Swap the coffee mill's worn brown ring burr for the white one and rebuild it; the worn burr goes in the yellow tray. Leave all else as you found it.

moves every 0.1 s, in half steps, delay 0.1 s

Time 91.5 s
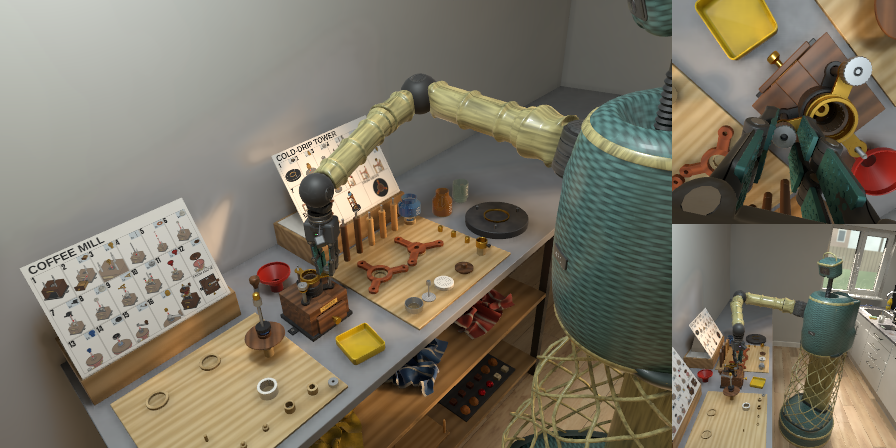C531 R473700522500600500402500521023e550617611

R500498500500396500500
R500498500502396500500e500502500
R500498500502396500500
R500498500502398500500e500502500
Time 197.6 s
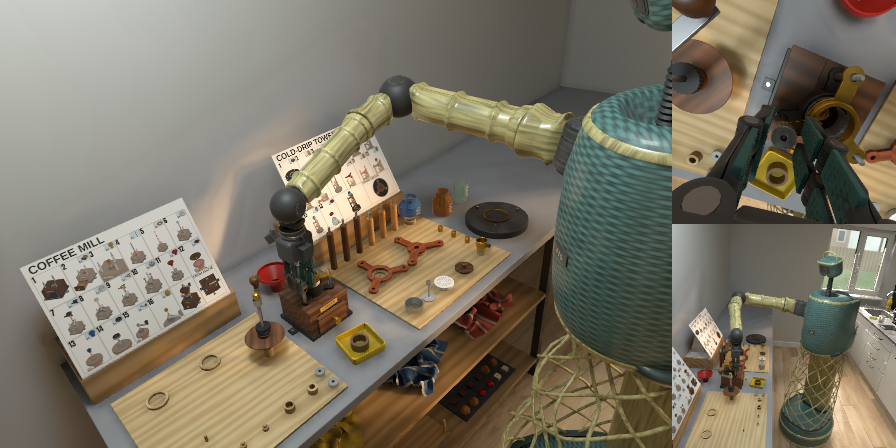C531 R456701507500600500562500579031e533612595

R500498498500398500500
R500498500500398500500e502506504
R500498500502398498500
R502500500502398498500e498506498
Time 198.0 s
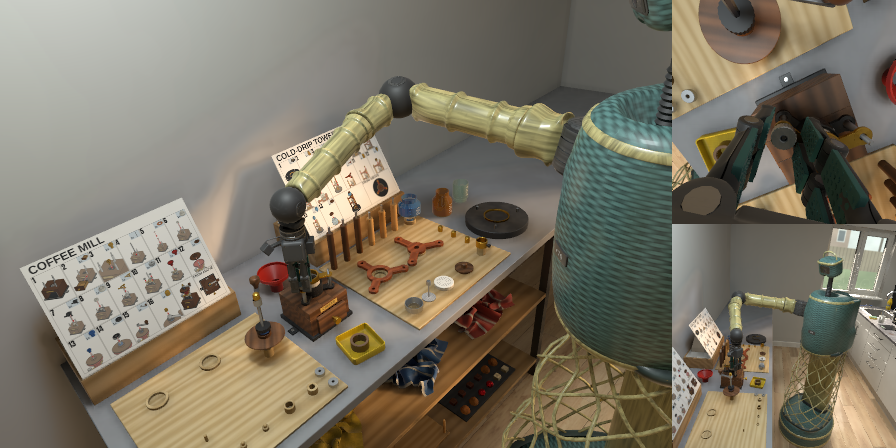C531 R456700507500600500490500599031e533613595

R500500498500398500500e502508504
R502500498500398500500e502508504
R500498500502400500500
R500498500502400500500e500502500
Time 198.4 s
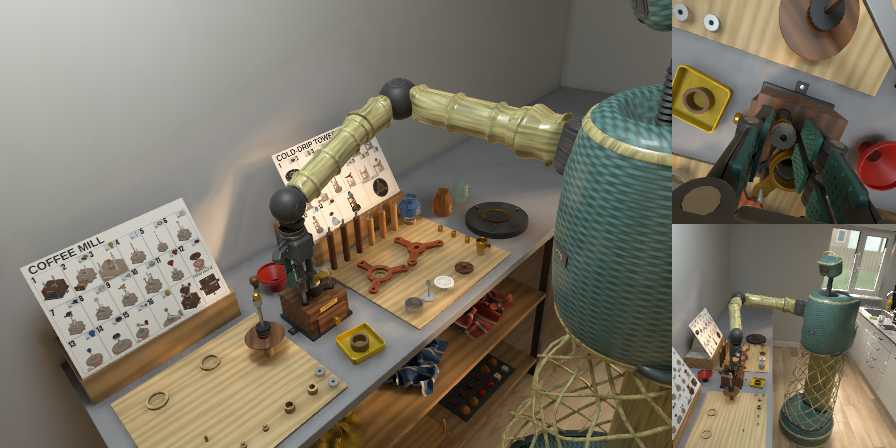C531 R456701507500600500424500565031e533614595

R500498498500398500500
R502500498500398498500e500510502
R500498500502398500500
R500500500502398500500e500502500
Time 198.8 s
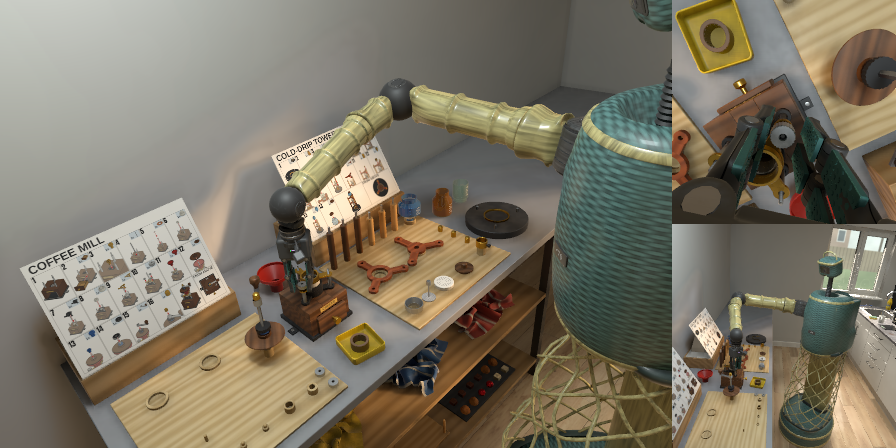C531 R456700507500600500400500495031e533614596

R500498498500398500500e500504500
R502498498500398500500e500504500
R500498500502398500500e502504504
R500500500502398500500
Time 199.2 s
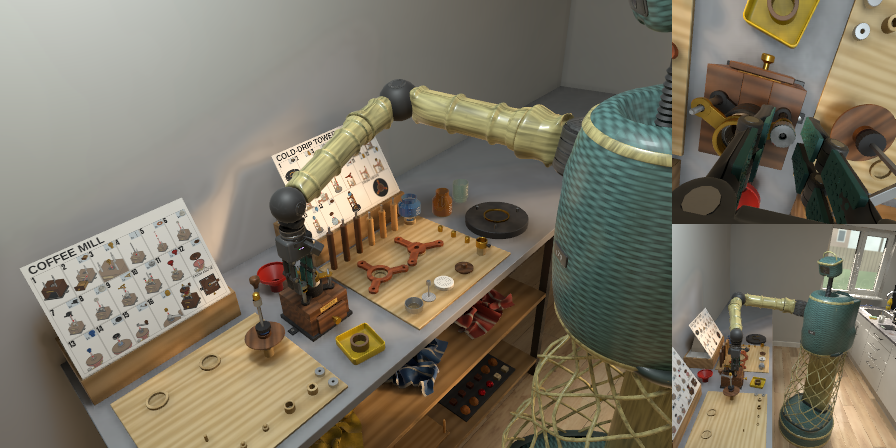C531 R456700507500600500431500427031e533615596

R500500500502398498500e498504498
R502500498500400498500
R502500498500398500500e502508504
R500498500500398500500
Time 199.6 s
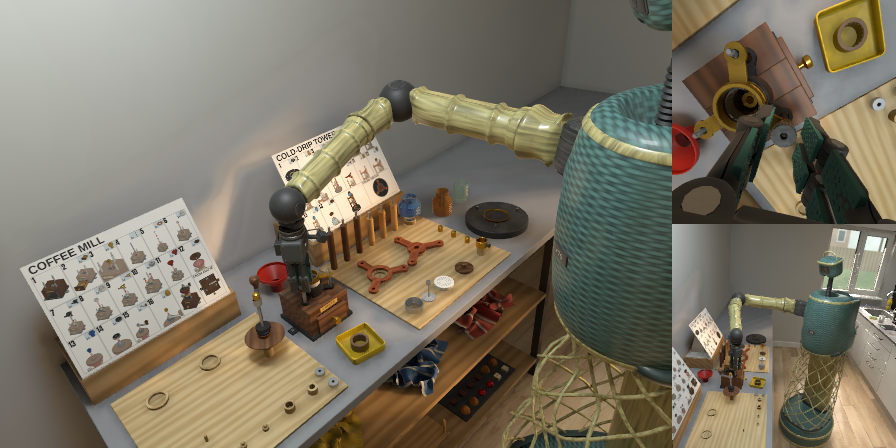C531 R456700507500600500500500400031e533616596

R500498500500418500500e500502500
R500498498500456500500
hold
hold
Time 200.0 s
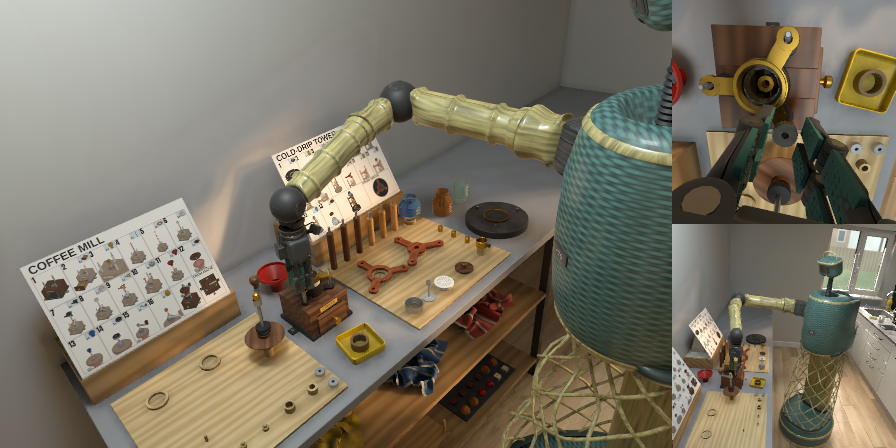C531 R456700507500600500547500411031e533616596

R500500500500502500489
R500500498500508500500
R502500498500544500500e500500500
R500500500500582500500
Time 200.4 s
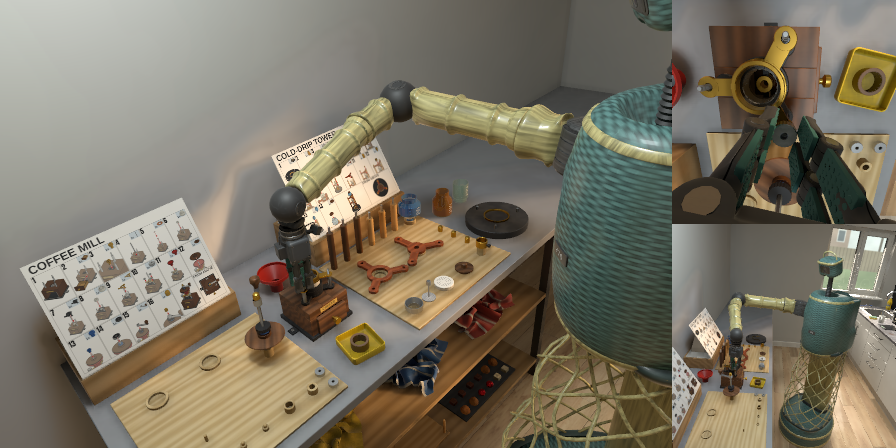C531 R456700507500600500541500409023e533616596

R500500500500600500500e500500500
R502500500500604500500
R502500500500606500500e500500500
R502500498500604502500
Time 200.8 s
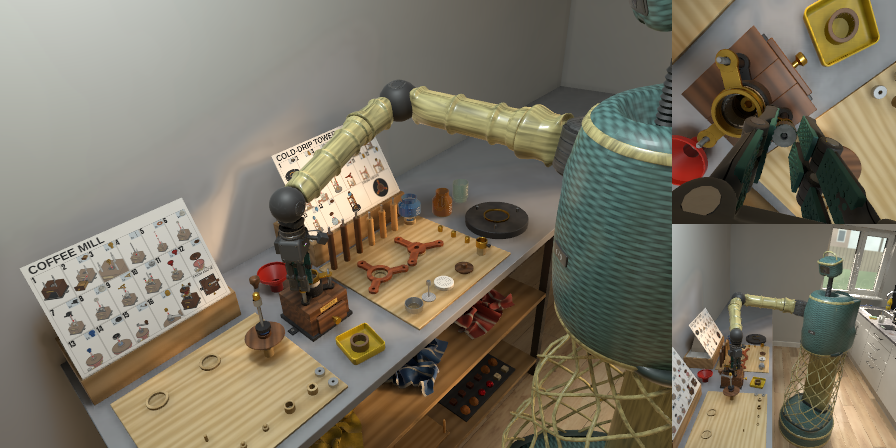C531 R456700507500600500468500405023e533615596

R502498498500604502500e500498500
R502498498500604500500
R502498498498604500500e500500500
R500498498498604502500
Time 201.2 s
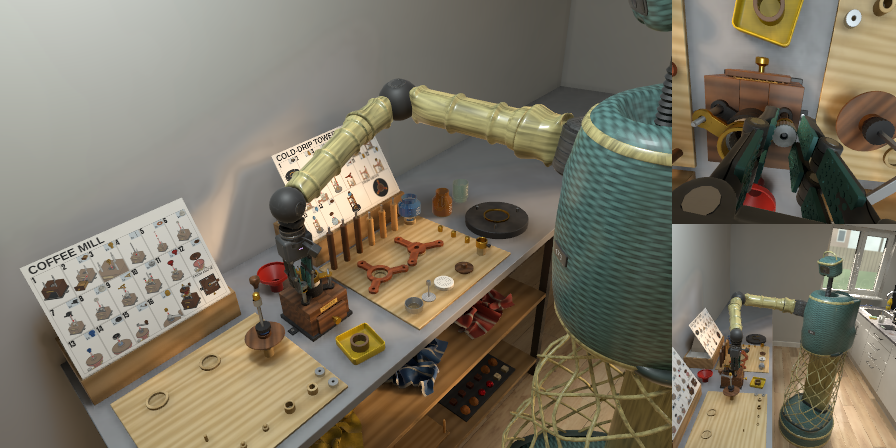C531 R456700507500600500411500454023e533614596

R500498498500604502500e500500500
R500498498500604500500
R500498498498604500500e500500500
R500498498498604502500
